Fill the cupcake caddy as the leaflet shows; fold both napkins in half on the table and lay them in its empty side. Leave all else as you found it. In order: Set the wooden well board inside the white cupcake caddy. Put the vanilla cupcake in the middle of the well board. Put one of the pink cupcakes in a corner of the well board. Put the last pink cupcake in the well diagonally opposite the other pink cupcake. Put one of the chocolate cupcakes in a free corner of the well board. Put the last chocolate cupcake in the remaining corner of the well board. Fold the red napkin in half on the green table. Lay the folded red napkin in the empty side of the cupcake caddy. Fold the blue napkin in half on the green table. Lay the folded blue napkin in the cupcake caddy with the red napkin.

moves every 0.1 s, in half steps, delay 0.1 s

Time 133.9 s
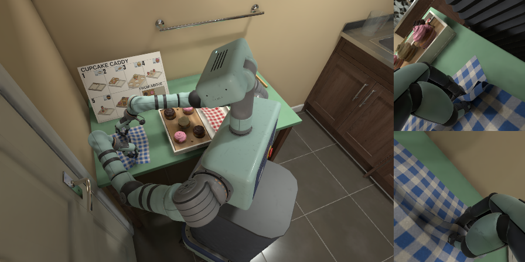C552 R410725421497600498407497463000t513537602i517548605m504549604e505683444 L427726387504600501407504463000t514461601i517450605m504454604e448688324

R502472498 L504466496
R504468498 L504462498
R504476498 L502472498
R502488500 Li499516494m500505498
hold
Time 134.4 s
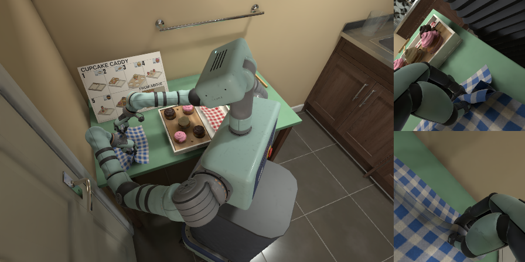C552 R411719421497600499407497463000t513537602i517548605m504549604e505681445 L427719386503600501407503463000t514461601i518450606m503454604e445686323

hold
Lt501487494
L502496498
Rt502514494 Lt501488495
R502478498t502512495i500490496m500496499 L500476498t501489496i496513495
R502450498t502511496 L496450496500498502500t501490496m501504498
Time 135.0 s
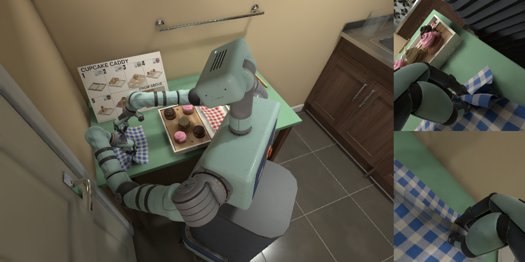C552 R410718421497600498407497463000t513537602i517548605m504549604e504681446 L427718386503600501407503463000t513461602i520451606m503454604e445685322

R502430498502500498500i500491497 L495430493t501491496i497513495
R502422498502500496500t502510496 L495422491500500502500
R506422499500500496500 L497424494498502504500t502492497
R510428501500500496500 L502430496i499513495e480460502
R525462509t501510496 L520462506
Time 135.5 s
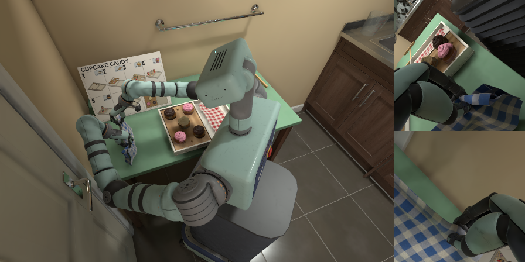C552 R411699421500600500407500463000t513537603i518547605m504549605e502672449 L426699385500600500407500463000t513461602i517450606m504454604e438674320

R541506516 L539506514
R550534521 L550536519
R554544521 L554546521
R554550520 L554548520
R554552520 L553550517t502492497
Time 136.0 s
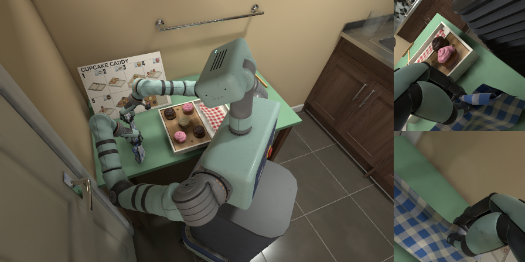C552 R424707426499600500407499463000t513537603i518547605m504549605e514680457 L438707390500600500407500463000t513461602i517450606m504454604e444683322

R552552519i499492497 L553550517e543548516
R549548517 L551548517
R545544515 L545544517e531530509
R543540514 L541540514m500504499e522520504
R537536514t501505498i500495498m500499499 L537536512t501497498i500509496m500501499e516516502
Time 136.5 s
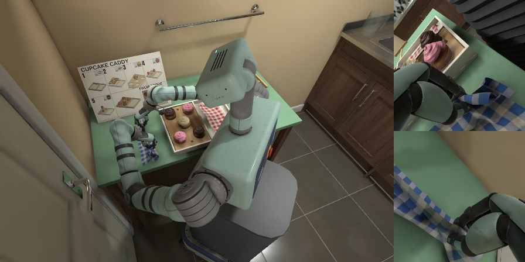C552 R437721431500600500407499463000t513537603i518548605m504549605e528688460 L451721395501600500407501463000t513461602i517450606m504455605e453693324

R533532511t500493501i500505500m500507501 L533532509t501509502i500498499m500492501e510510499
R521520506t500481502i500514501m500513501 L521518506t500520503i500488500m500484501e504504500
Rt500479502i500516501m500514501 Lt500522502i500485500m500483501
Ri500511500m500509500 L502498498m500489500
hold
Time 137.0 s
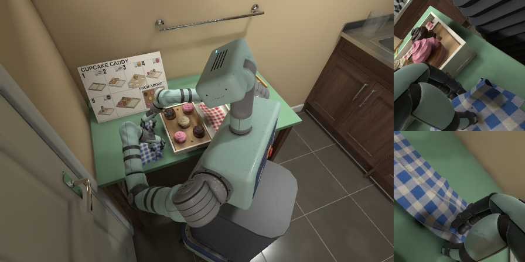C552 R441726433500600500407500463032t513518605i518562606m504563605e533690461 L455726397501600500407500463032t513482605i517438605m503438606e454695324

hold
L500496498500498502500t500501500
hold
R502494498 L502494498500500500500
R502482498 L502482498500502498500
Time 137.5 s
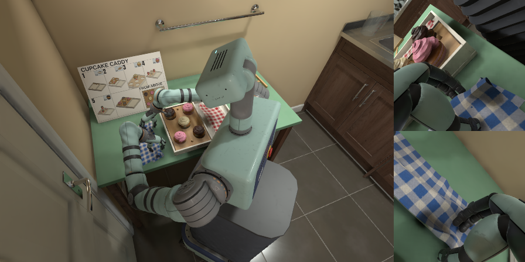C552 R442725433500600500407500463036t513515605i518563605m504564605e533690461 L455725397500600500407500463037t512485604i517436605m503436605e454695324

R502470498500502502500 L502470498502504498500
R502468498500504502500 L502468498
R502474498 L502476498500502498500
R502484498 L500486498
L500494498500502500500
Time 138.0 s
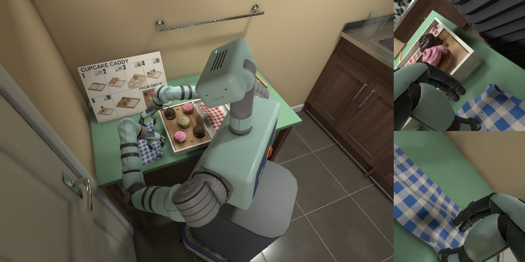C552 R442719433499600500406499465036t513515605i518563605m504564605e533688463 L455719397502600500406502465037t512485604i517436605m503436605e451692324

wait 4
R500498498
hold
R500496496
hold
hold
R506506501 L510496479500506502500t500499500i500501500m500501500
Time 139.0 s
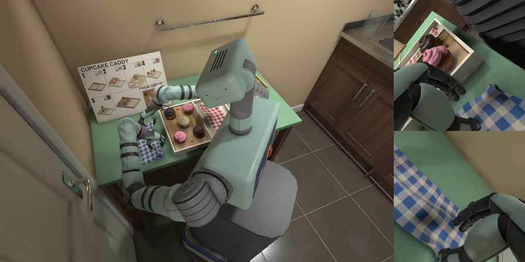C552 R442719433499600500406499465036t513515605i518563605m504564605e532688463 L455719397501600500406501465037t512485604i517436605m503436605e451692324

R512516503 L516496461500514502500t500498500
R512518503 L516502463500514502500t501493499i500504499m500502499
R510520501 L511512475500510500500t500498500i500502500m500502500
R506518501 L507518487t500496500i500502500
R502516500 L503518494t501489498i500507499m500504499
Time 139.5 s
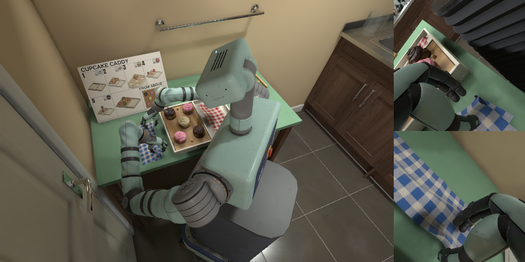C552 R444725434499600500406499465036t513515605i518563605m504564605e535690462 L458721390500600501403500474030t513481604i517439605m503438605e451694319

R502514498 L502516498t500499500i500501500m500501500
R502510498t500502500i500498500m500498500 L502514498t500503500
R500508498t500506499 L500508498t499506501
R498508498500500500500t501511498i500494499m500497499 Lt500502500
R496510498t502518496i500491498m500495499
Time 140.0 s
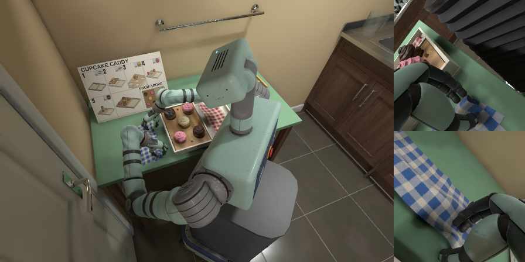C552 R444726434499600500406499465035t512515605i518562605m504563605e535691462 L459725390500600500403500474028t513480604i517440605m503440605e453695319

R494508495t502519496i500491498 L500498500t500494500i500503500m500502500
R492508495t502523494i500492498m500496499 Lt501488498i500507499m500504499
R492508495t501518496i500496499m500497499 Lt502481494i500512497m500507498
R494506495500498502500t501513496i500495499m500497500 Lt502482494i500512497m500508498
R498502496t500508498i499495500m500497501 Li500509498
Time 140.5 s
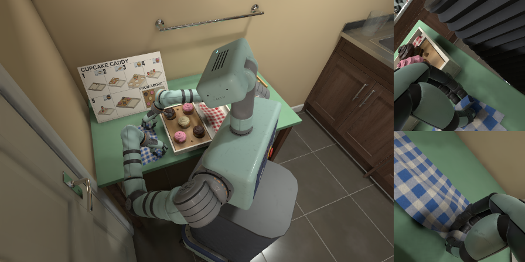C552 R442727433499600499406499465005t514534600i518550602m504554602e534691461 L458726390500600500403500474006t514466601i517449603m503445604e453696319

R498502496t500508498m500498501 Lt500493498m500504499
R496502496i500495500m500498501 Lt501492497i499508497m500504499
R496504498500500500500t501510497i500494499m500497500 Li499509497
R494504495500498502500i500494498m500496500 Lt501491497i499510497m500504500
R494504495t501512496i500493498m500496500
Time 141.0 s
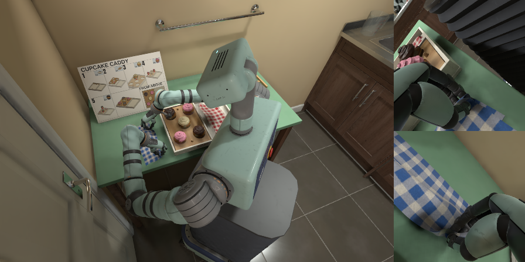C552 R441727433498600499407498464001t514535601i517547603m504550603e533691461 L459725390500600500403500474000t514463600i517450604m503450603e453696319

R494502495t501513495 Lt501490496i500511496m500504499
R494502495m500497499 Lt501489496i500512496m501505499
R494502495498500502500t501514494i499492497m500496499 Lm501505498
hold
Rt501515494 Lt501488495i499513495m500506498
